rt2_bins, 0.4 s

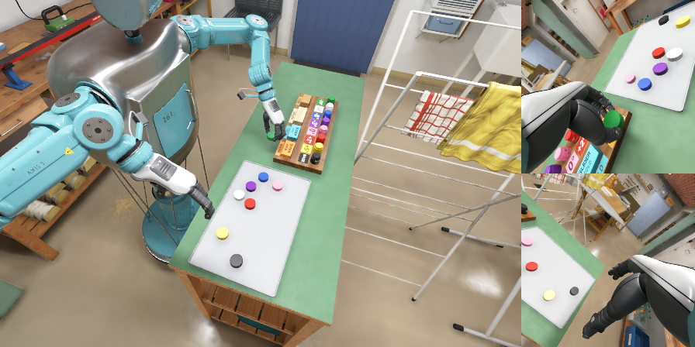R 368 -330 308, 0 0 -100, 100 0 0, 96, tips 15 -12 123, 21 106 124, 4 106 125. L 435 159 107, 0 0 -100, -85 53 0, 31, tips 15 -24 124, 24 -70 125, 6 -69 125. Base. Camera 602 -576 797, -17 60 -78, 95 32 4

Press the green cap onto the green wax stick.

0 128 128 128 128 128 128 0 128 128 128 128 128 128 128 128 128 159 195 129 127 128 165 213 128 128 128 128 128 128 128 128 128 128 128 128
